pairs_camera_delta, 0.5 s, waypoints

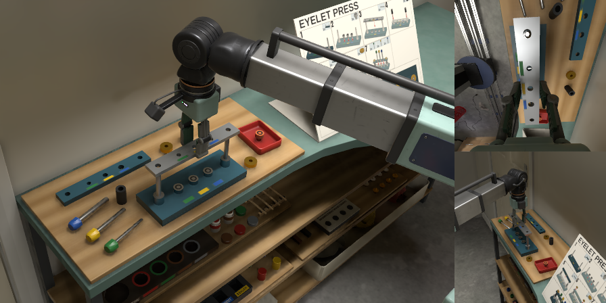R -65 -15 1070, -7 75 66, -66 -53 53, 34. Camera 842, 7 -75 -66

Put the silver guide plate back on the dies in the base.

position x=-4 y=+37 z=+33 rotation rx=+0.0 ry=-0.4 rz=-0.6 grip=-10
